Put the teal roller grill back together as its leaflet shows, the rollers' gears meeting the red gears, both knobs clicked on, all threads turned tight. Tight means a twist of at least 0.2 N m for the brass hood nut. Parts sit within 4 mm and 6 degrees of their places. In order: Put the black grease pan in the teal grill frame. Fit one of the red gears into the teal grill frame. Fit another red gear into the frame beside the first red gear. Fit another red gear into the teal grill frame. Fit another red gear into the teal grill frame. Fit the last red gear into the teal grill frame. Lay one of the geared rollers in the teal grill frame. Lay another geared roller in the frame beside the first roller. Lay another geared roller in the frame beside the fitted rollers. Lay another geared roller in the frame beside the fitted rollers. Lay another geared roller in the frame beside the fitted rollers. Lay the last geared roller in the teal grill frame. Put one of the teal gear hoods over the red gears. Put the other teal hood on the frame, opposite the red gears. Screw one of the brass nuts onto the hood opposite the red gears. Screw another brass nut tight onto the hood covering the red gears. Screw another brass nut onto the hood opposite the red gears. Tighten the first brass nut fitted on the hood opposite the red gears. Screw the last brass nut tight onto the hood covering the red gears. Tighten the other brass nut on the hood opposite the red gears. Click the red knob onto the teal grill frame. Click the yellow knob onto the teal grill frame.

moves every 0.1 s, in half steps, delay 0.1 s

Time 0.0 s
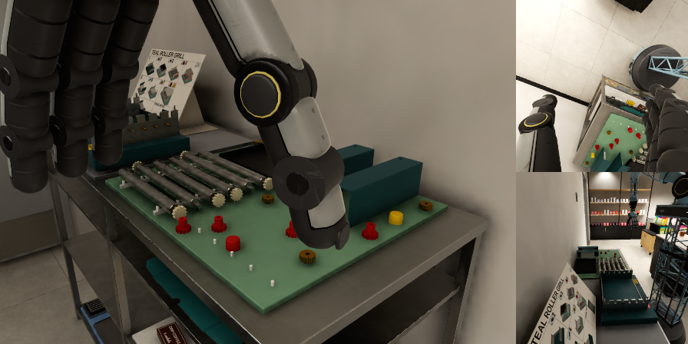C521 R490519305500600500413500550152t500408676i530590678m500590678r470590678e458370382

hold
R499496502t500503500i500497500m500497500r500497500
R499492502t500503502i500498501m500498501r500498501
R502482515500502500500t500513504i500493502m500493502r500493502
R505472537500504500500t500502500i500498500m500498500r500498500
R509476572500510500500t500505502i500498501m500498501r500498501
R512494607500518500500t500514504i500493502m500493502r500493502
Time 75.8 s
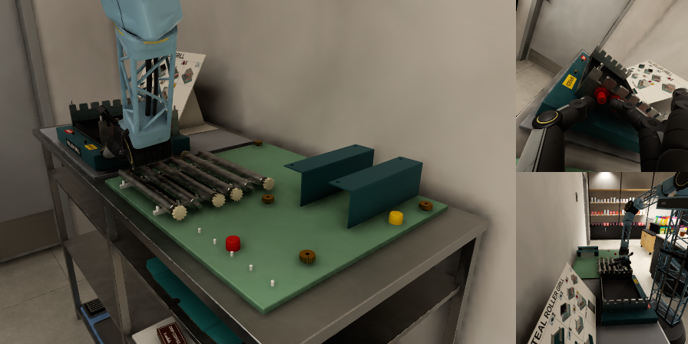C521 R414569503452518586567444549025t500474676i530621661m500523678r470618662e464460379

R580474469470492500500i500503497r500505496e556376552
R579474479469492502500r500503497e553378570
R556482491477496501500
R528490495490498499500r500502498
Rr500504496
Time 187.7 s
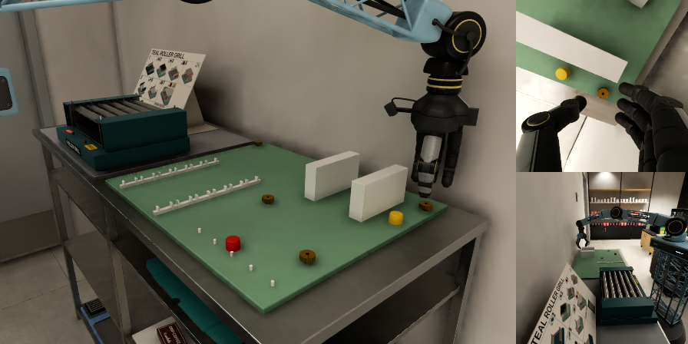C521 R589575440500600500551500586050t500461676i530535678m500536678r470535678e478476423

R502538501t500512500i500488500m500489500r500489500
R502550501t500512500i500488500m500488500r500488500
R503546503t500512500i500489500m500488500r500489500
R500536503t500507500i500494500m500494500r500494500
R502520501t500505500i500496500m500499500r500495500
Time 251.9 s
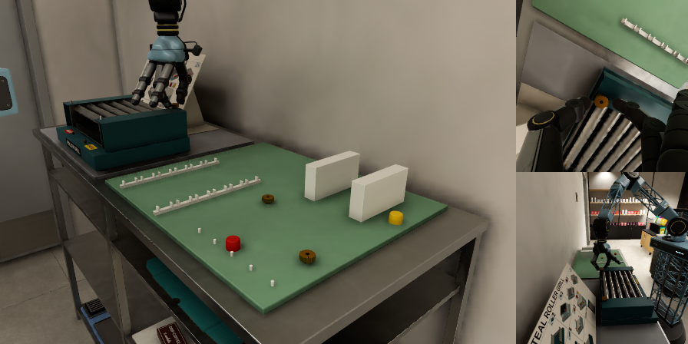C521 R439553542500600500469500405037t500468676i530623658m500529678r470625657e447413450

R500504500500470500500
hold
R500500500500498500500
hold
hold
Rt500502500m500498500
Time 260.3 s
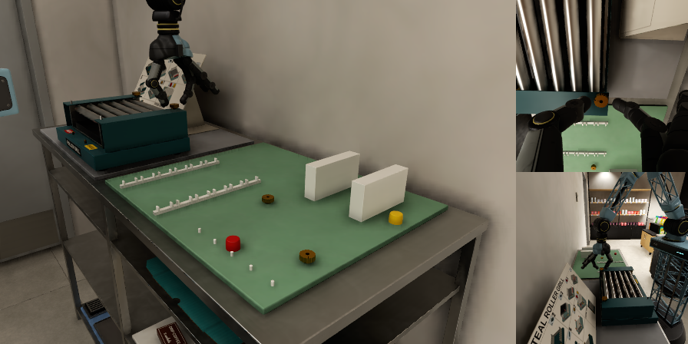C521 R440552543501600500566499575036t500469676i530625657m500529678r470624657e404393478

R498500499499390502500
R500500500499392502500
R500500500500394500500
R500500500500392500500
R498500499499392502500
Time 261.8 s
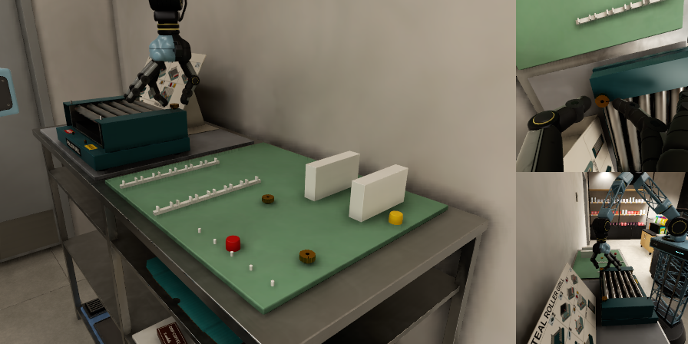C521 R439552542500600500417500444036t500469676i530625657m500529678r470624657e438406455

R500504500500402500500
R501508498500406500500
R500508500500416500500
R500506500500444500500
R500502500500470500500
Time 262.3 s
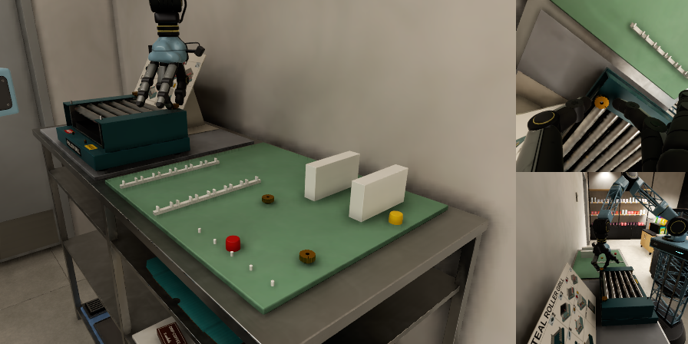C521 R440553542500600500478500402036t500469676i530625657m500529678r470624657e448414450

hold
R498500499
R500502500500500500500
hold
R500500500
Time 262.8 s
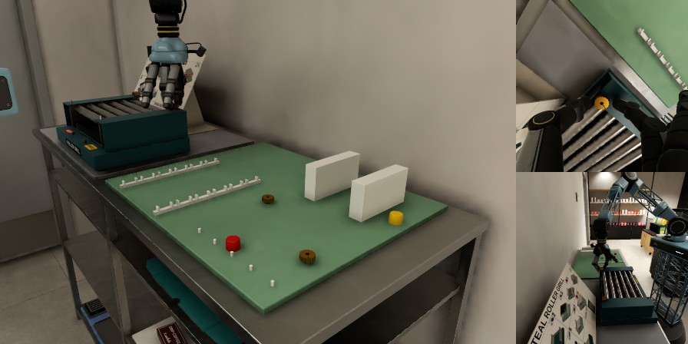C521 R440553542500600500483500401036t500469676i530625657m500529678r470624657e448415450

Rt500501500m500498500
Rt500505500m500494500
hold
Rm500494500
Rt500504500m500494500
Rt500504500m500494500
Rt500504500m500499499
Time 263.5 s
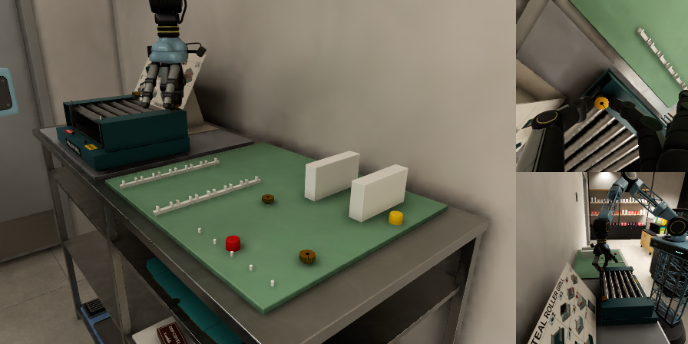C521 R440553542500600500483500401022t500475676i530625657m500521679r470624657e448415450

Rt500500501m500497499
Rt500503499i500498502m500492497r500498502
Rt500506497i500493506m500486495r500493506
R500500500500502500500t500509496m500483494
R500500500500506500500i500492506r500492506
R500498500500516500500i500492506r500492506
R499498502500540500500i500492506r500492506
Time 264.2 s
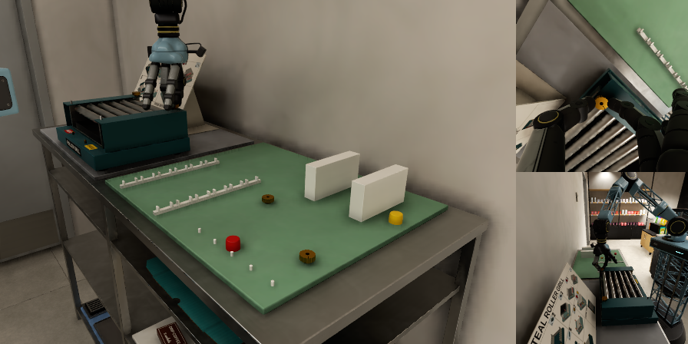C521 R440553542500600500480500402019t500476675i530617664m500519678r470616664e447414450

R499500502500564500500i500492505r500492505e480480514
R499500502500584500500i500492505r500492505
R499500502500594500500i500492505r500492505
R500498503500598500500i500492505r500492505
R500498503500598500500i500492504r500492504
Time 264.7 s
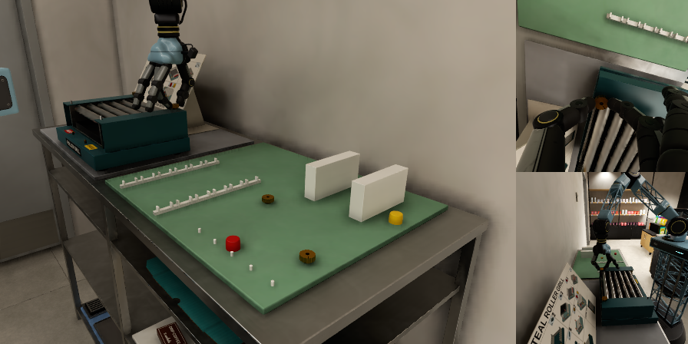C521 R439554542500600500424500435019t500476675i530605671m500519678r470605672e439408455

R500498503501598498500
R502500501501600498500
R502500501500602500500i500496502r500496502
R502500501500602500500e461482527
R502500501500602500500
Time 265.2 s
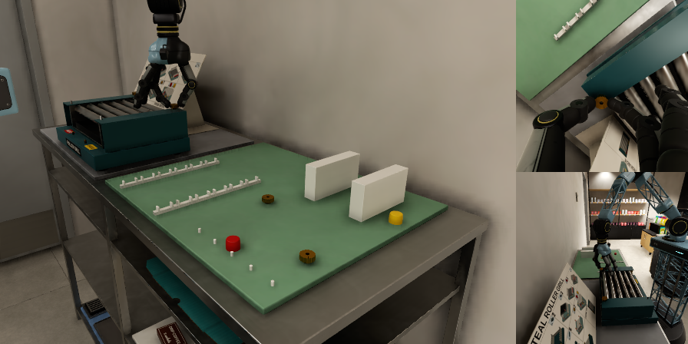C521 R439553543500600500402500519019t500477675i530597675m500519678r470596676e428401463

R502500501500602500500
R502500501500604500500
R503500500500606500500
R501500498500606500500
R501500498500606500500
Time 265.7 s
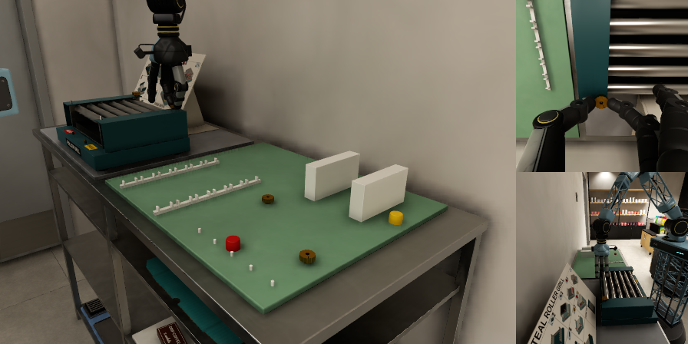C521 R439554543500600500457500590018t500477675i530595677m500519678r470595677e417396470

R501500498500606500500
R501500498500606500500
R501500498498606499500
R501500498498606499500
R500500500500606500500
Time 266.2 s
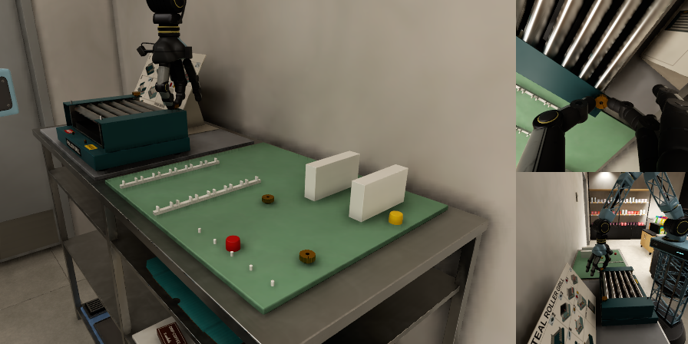C521 R440554543500600500549500587018t500477675i530595677m500519678r470594677e406394478

R500500497501606498500
R498500499501606498500e463496526
R498500499500606500500
R498500499500606500500
R498500499498606499500
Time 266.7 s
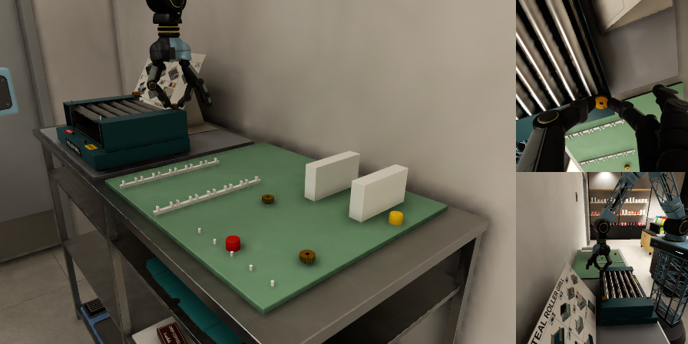C521 R440554542500600500600500510018t500477675i530595677m500519678r470594677e396393485

R497500500498606499500
R497502500500606500500
R497500500500600500500
R497500500500588500500
R497500500498560499500
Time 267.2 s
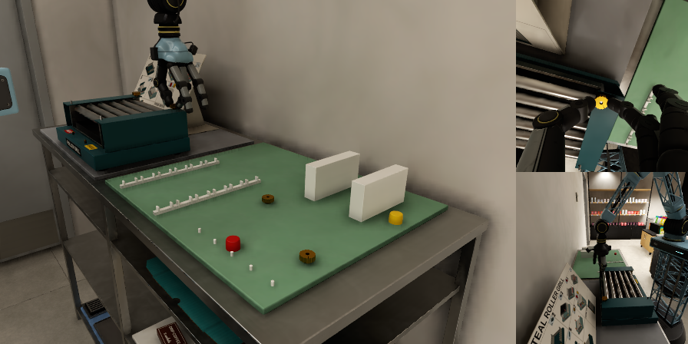C521 R440554542500600500568500426018t500477675i530595677m500519678r470594677e386395492

R499500502498532499500
hold
R499502502500502500500
hold
hold
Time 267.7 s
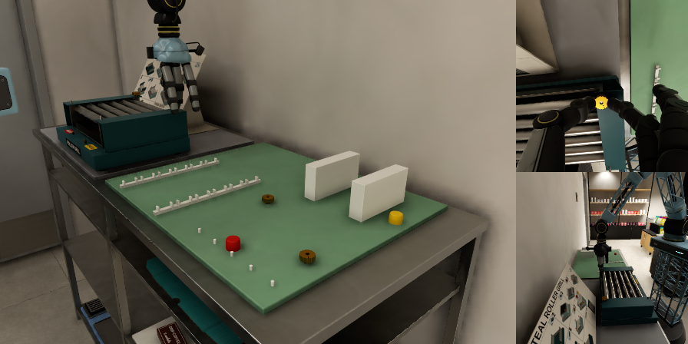C521 R440554542500600500550500413018t500477675i530595677m500519678r470594677e384395494

R499500502t500504499m500492497
R499498502t500499500m500499500
Rm500501500
R500500500500498500500t500499500
R500500500500494500500t500499500m500500499
R500500500500486500500t500498500m500500499
R500498500500464500500t500494500i500502499m500504499r500502499
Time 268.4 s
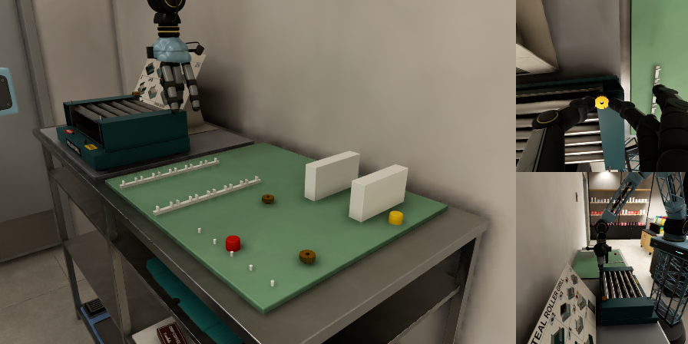C521 R440553542500600500554500416023t500476675i530595677m500522678r470594677e384395493

R500498500500442500500t500493501i500516491m500509500r500516491
R503500500500430500500i500519489r500517491
R503502500500432500500t500497501i500519488m500505500r500516490
R500502500500452500500i500515489m500501500r500516489
R500502500502474501500i500512491m500499500r500513490
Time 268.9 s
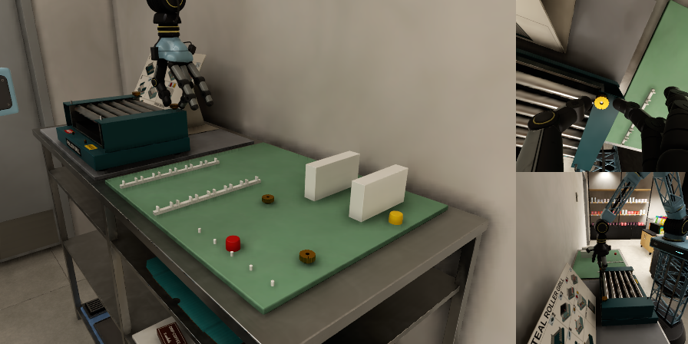C521 R440554542500600500588499452037t500469676i530614665m500530678r470612667e390394490

Rr500510492
R501500498i500504496
Ri500501499r500504497
hold
Rt500502500i500501499m500498500r500502498
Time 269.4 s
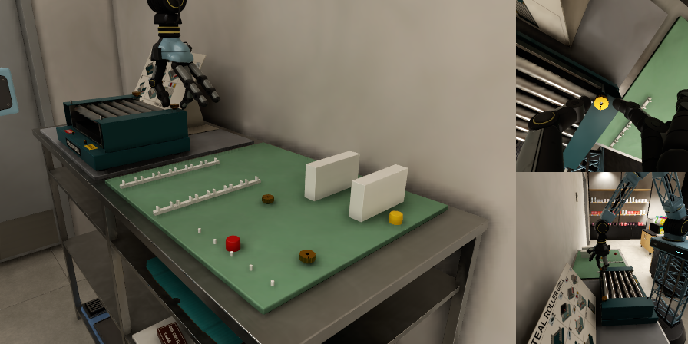C521 R440554542500600500591500458036t500469676i530624657m500529678r470623658e391394489

Rt500505500m500495500
hold
Rt500505500m500495500
Rt500505500m500495500
Rt500505500m500495500
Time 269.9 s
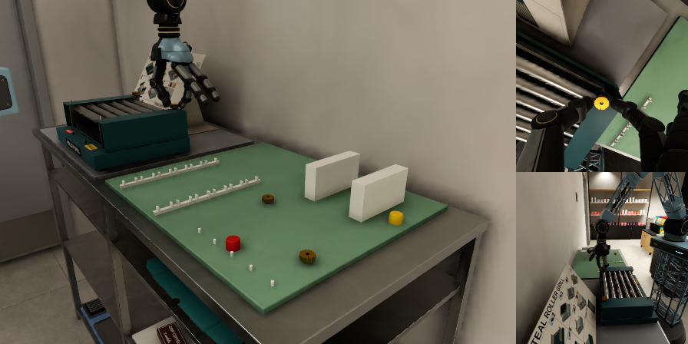C521 R440554542500600500590500457026t500474676i530624657m500524678r470625657e391394489

Rt500501500m500495500
Rt500503499m500495499
Rt500510496i500495504m500485494r500495505
Rt500517493i500493506m500475489r500493506
Rt500520492i500492506m500472487r500493506
R500500500500508500500i500492506r500492506e501500498
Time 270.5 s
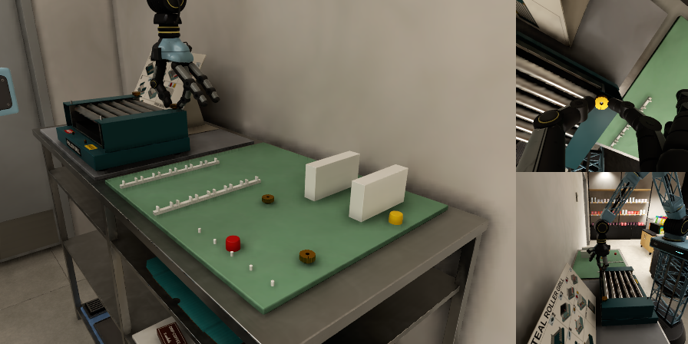C521 R440554542500600500591500457019t500477675i530620661m500520678r470620661e391394489

R500500500500518500500i500492506r500492506e496502502
R500500500498542499500i500492505r500492506
R498500499498562499500i500492505r500492505
R498500499500554500500i500492505r500492505
R498500499500532500500i500492505m500472487r500493504
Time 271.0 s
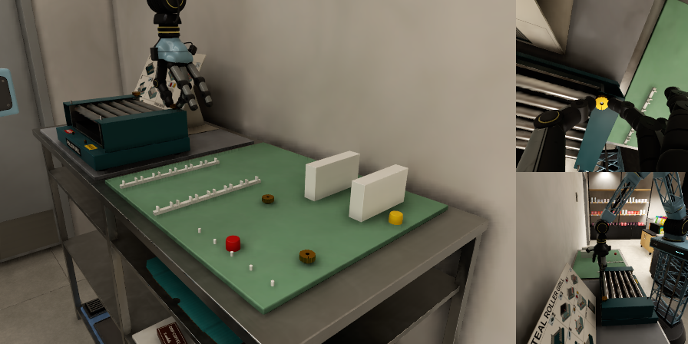C521 R440554543500600500572500431017t500479675i530608669m500520678r470608670e387395492

R498502499500514500500t500516494i500492504r500493504
Rt500514495i500492504m500477490r500494503
Rt500506498m500483493
Rt500507498m500482492r500497501
Ri500499501
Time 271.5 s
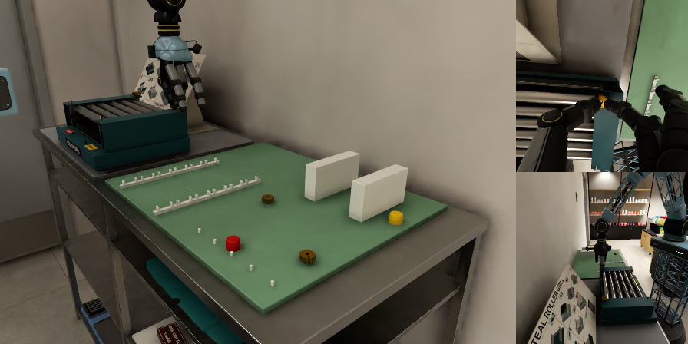C521 R440553542500600500565500424004t500487672i530597675m500514675r470599675e386394492

R499506502t500501500i500507497m500489496r500506497
R499502502t500490502i500516491m500504500r500516490
Rt500483504i500521486m500514503r500521486
Rt500481504i500519487m500516503r500518487
Rt500482504i500513490r500512491
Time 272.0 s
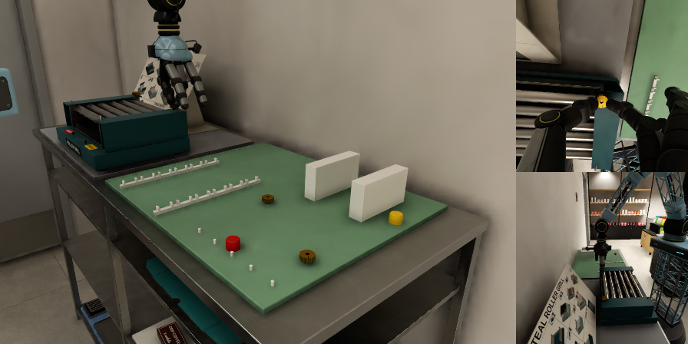C521 R440553542500600500565500424026t500475675i530617663m500524677r470618662e386394492

Rt500493501i500508494m500505501r500507494
Rt500498500
Rt500501500
hold
R500504500t500501500
R500508500
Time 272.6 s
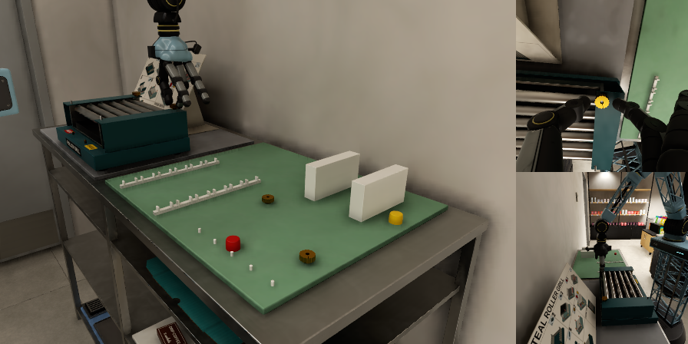C521 R440553542500600500565500424037t500468676i530625657m500529678r470624657e386395492

R500508500
hold
hold
hold
Rt500504500m500496500
Rt500506500m500494500
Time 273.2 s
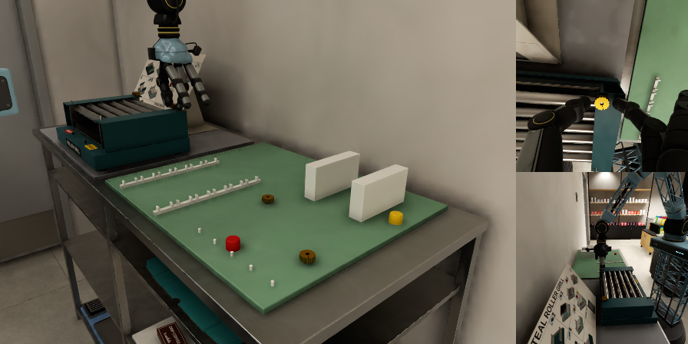C521 R440554542500600500565500424037t500468676i530625657m500529678r470624657e386395492

hold
Rt500506500m500494500
Rt500506500m500494500
Rt500506500m500494500
Rt500506500m500499500
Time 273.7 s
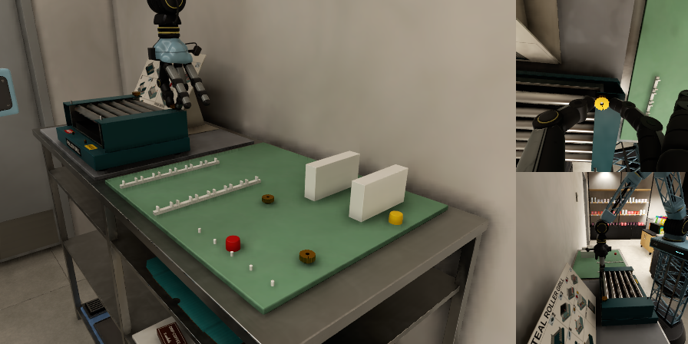C521 R440554542500600500565500424022t500476676i530625657m500521679r470624657e386395492

Rt500507498i500499501m500489496r500498502
Rt500513494i500495504m500478490r500496504
R501500498t500518491i500491507m500469485r500493506
R501500498500504500500i500492507m500470486r500492506
R501498498500508500500t500519492i500492506r500492506
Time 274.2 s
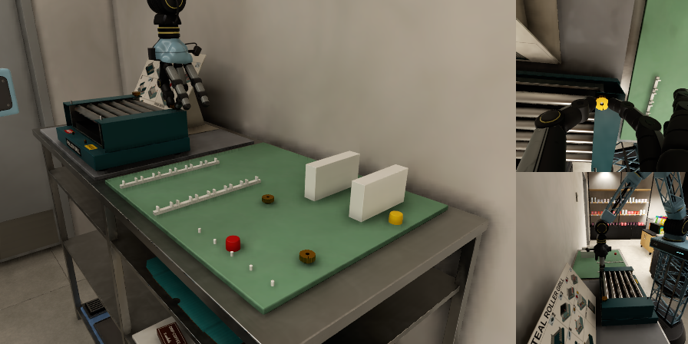C521 R440554542500600500564500423017t500478675i530617663m500519678r470618662e386395492

R500498500500522500500i500492506r500492506
R500498500500542500500i500492505r500492505
R500498500500546500500i500492505r500492505
R500500500500532500500i500492505r500492505
R498500499500516500500i500492505r500492505
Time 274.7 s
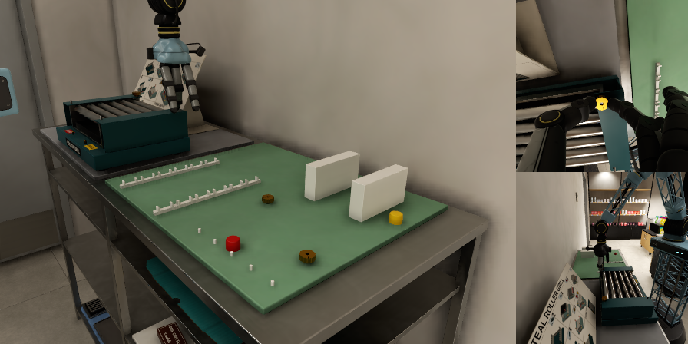C521 R440554542500600500541500409017t500478675i530606671m500519678r470607670e383396495

Ri500493504r500492504
Ri500496502r500491504
hold
Ri500498501r500496502
R500498500500504500500
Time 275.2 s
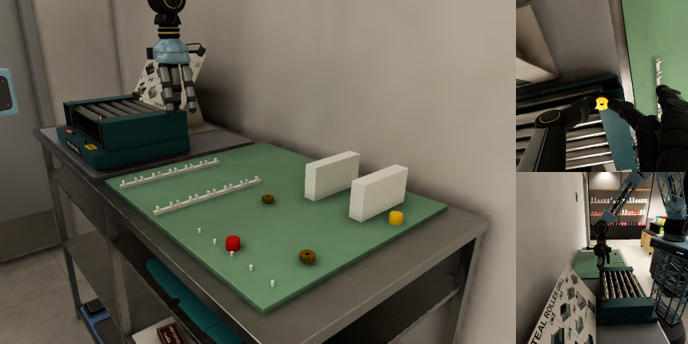C521 R440554542500600500539500408017t500478675i530599675m500519678r470596675e383396495

R500498500500512500500
R500500500500530500500
R498500499500552500500
R498498499498558499500
R500500500498542499500
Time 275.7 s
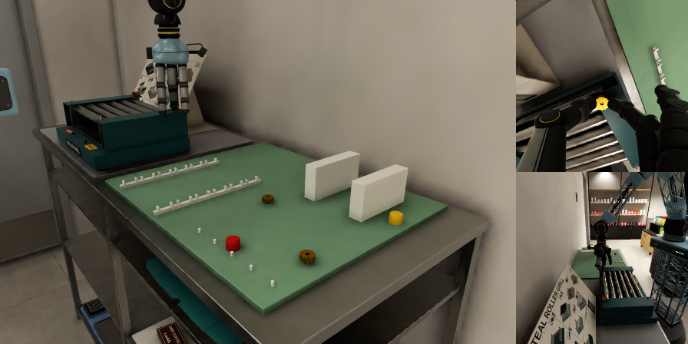C521 R440554542500600500509500400017t500478675i530598675m500519678r470595676e379397497

R500500500500522500500
hold
hold
hold
R500500500500506500500e503500500
R500500500500516500500e500502503
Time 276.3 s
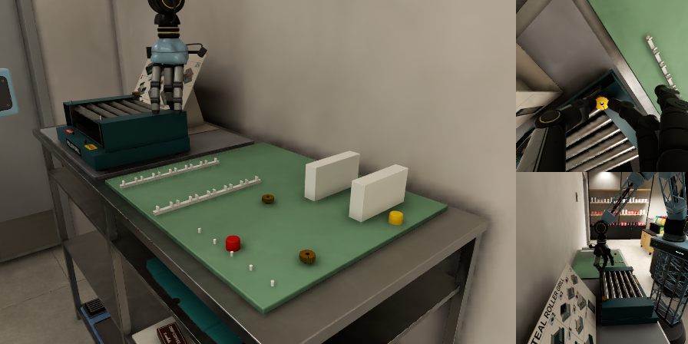C521 R440554542500600500499500400017t500478675i530598675m500519678r470595676e378397498

R500500500500536500500
R500500500499550502500
R500500500499542502500
R500502500500526500500
hold
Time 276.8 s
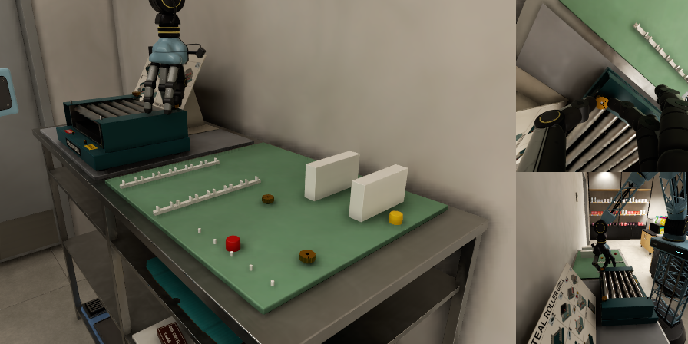C521 R440554542499600500470500405018t500478675i530598675m500520678r470595676e375398500

R500500500498506499500
hold
R500502500
Rt500514495m500477491
R500500500t500505499m500492498
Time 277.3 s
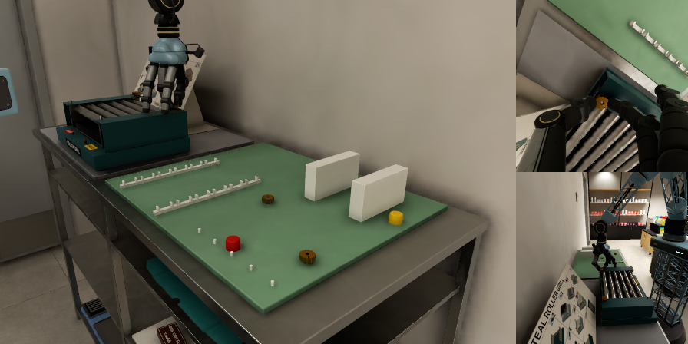C521 R440554542500600500467500405018t500478675i530598675m500520678r470595676e375398501

Rt500499500m500500501
Rm500500499
R500500500500500500500t500499499m500500499
R500500500502494501500m500500499
R500500500502486501500t500497500m500502500
R501500498503466500500t500493500i500509495m500507499r500510495
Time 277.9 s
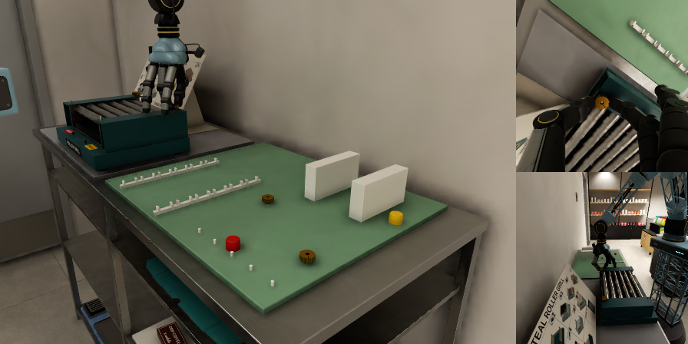C521 R440554542500600500470500405023t500476675i530598675m500522678r470595676e375398500

R501500498506448500500t500492500i500516491m500508499r500516491
R501500498506442500500t500495500i500516490m500505500r500517490
R503500497506448500500i500513491r500515490
R500502500503468500500i500510492r500511492
R500502500502486501500i500510492r500509494
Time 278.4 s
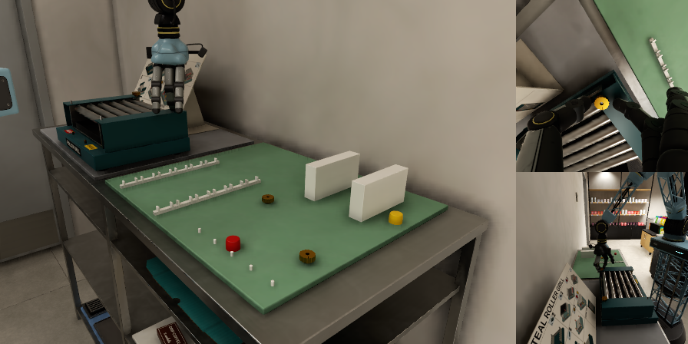C521 R440554542499600504512504401036t500469675i530616665m500529678r470614665e382395495

R499504502500496500500r500506496
Ri500504496r500505496
Ri500502498r500503497
R500502500
Rt500501500m500499500
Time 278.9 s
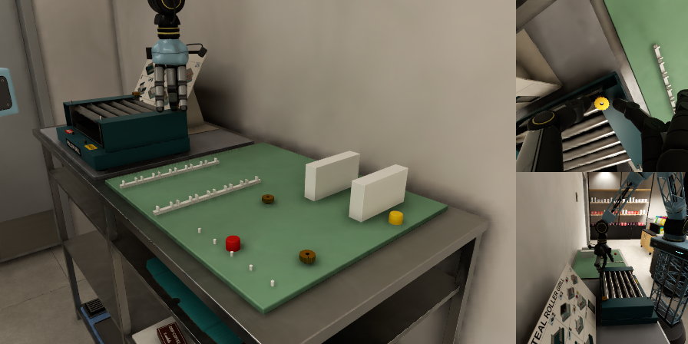C521 R440554542499600504515504401036t500469675i530624657m500529678r470623658e382395495

Rt500504500m500496500
hold
Rt500504500m500496500
Rt500504500m500496500
Rt500504500m500496500
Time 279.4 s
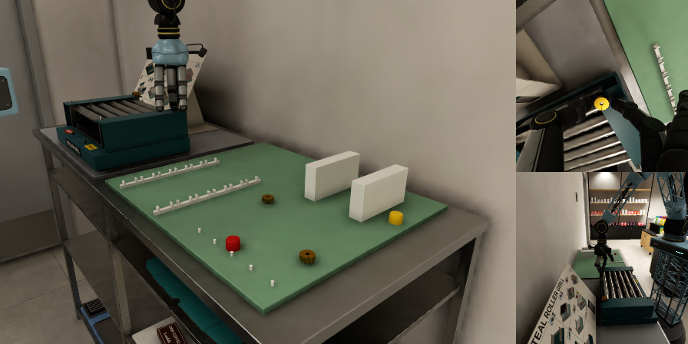C521 R440554542499600504515504401028t500473675i530625657m500525678r470624657e382395495

Rt500504500m500496500
Rt500504501m500496501
Rt500499500
Rt500504499i500499501m500494498r500500501
Rt500515494i500494505m500478491r500496504
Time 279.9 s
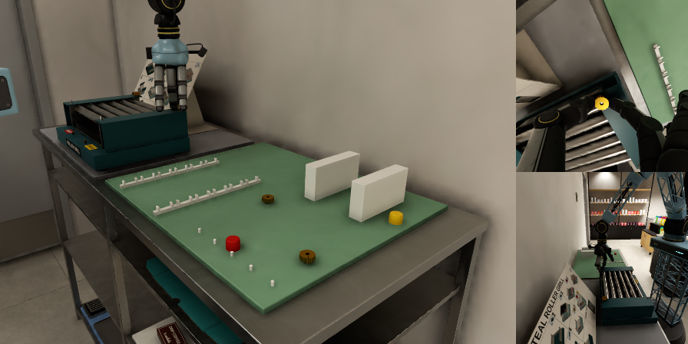C521 R440554542499600504515504401022t500475676i530625657m500521678r470624657e382395495

Rt500525489i500493506m500465482r500493506
R500500500500502500500t500527487i500493506m500462479r500493506
R500500500500508500500t500527488i500492506m500461479r500492506
R500500500500522500500i500492506r500492506
R498500499500548500500i500492506r500492506
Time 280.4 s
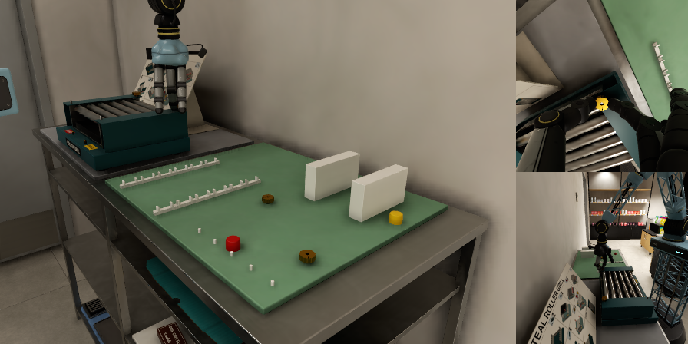C521 R440554542500600504507504400017t500479675i530614666m500519677r470614665e381396495

R497500500500570500500i500492505r500492505
R497502500500562500500i500492505r500492505
R500502500500538500500i500493504r500492505
R500504500500516500500i500493504r500492505
hold
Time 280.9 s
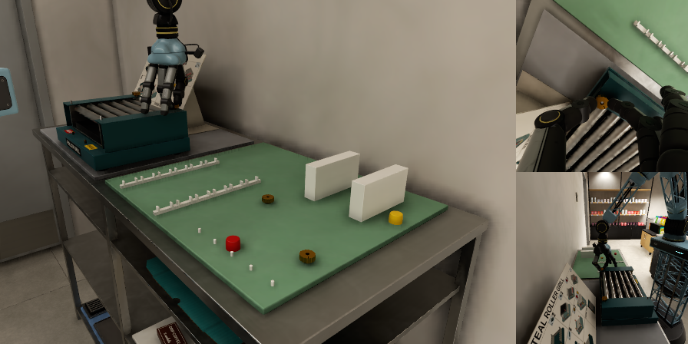C521 R440554542501600505468505406016t500480674i530603673m500519677r470603673e376397498

hold
R500504500t500512495i500499500m500479491r500500499
Rt500498501i500503499m500500501r500503498
Rm500506502
R499510504t500492502i500502499
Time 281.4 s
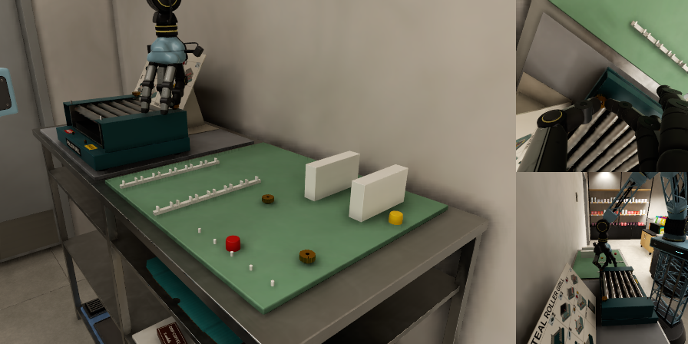C521 R440553542501600504467504406006t500486672i530603673m500516675r470602673e375396498

R499510504500490500500m500506502
R500510503500476500500t500491503
R500508503500452500500t500485504i500502499m500507501r500502499
R500506503500432500500t500479506i500512492m500508501r500512493
R500506503499424502500t500476506i500514491r500516489
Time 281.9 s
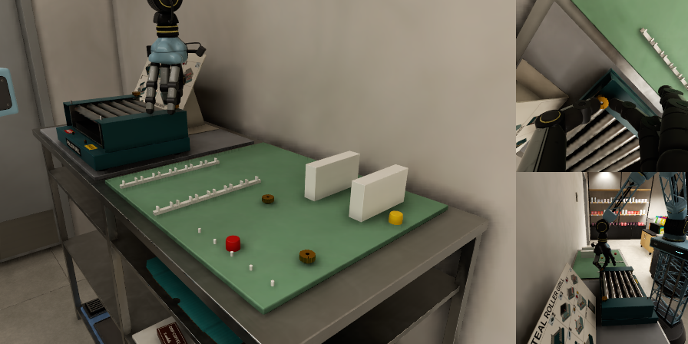C521 R440553542500600505496505400024t500477674i530605671m500525677r470606671e379395496

R503504500499428502500t500485503i500513491
R501500498500450500500t500497500i500512491
R501502499500476500500t500503499i500506495r500506496
R499504501500492500500i500505496
Rt500503500i500505496
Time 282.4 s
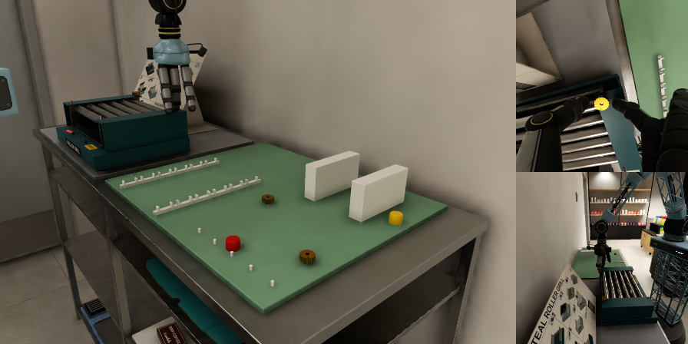C521 R440554542499600504533504406038t500467676i530621660m500529678r470617664e384395493

Rt500502500r500507493
Rr500506495
Rm500500501r500505496
Rt500504500m500496500
hold
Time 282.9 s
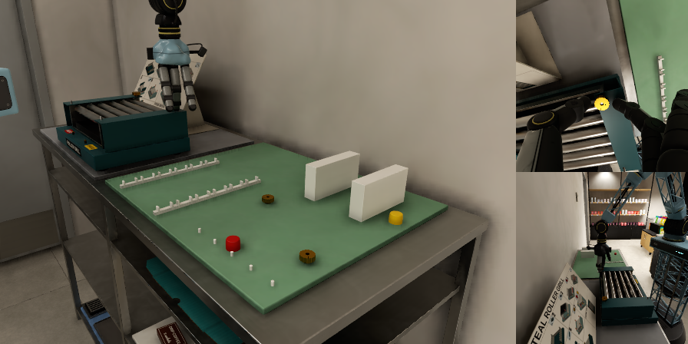C521 R440554542499600503534504406036t500469676i530623659m500528678r470625657e384395494

Rt500504500m500496500
R500502500t500504500m500496500
Rt500504500
Rt500504501m500497501
Rt500504501m500497501
